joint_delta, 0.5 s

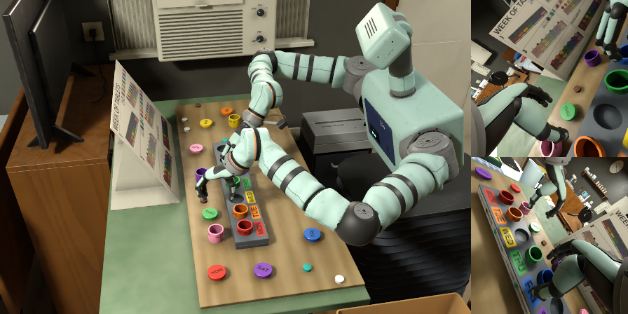R joints 100 48 -66 110 90 -92 91, 546 -12 85, 1 0 -100, 92 39 1, 55, tips 12 6 104, 18 73 105, 3 73 105. L joints 88 57 -51 97 92 -90 65, 629 134 90, 0 0 -100, -94 34 0, 55, tips 13 -5 105, 18 -73 106, 3 -73 105. Torso joints 136. Base. Camera 734 1069 871, -13 -81 -57, -99 17 -1

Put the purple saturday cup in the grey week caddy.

R430715537628526533476500t500500500i500500500m500500500 L585315443373443478575501t500501500i500499500m500500500 B500500500
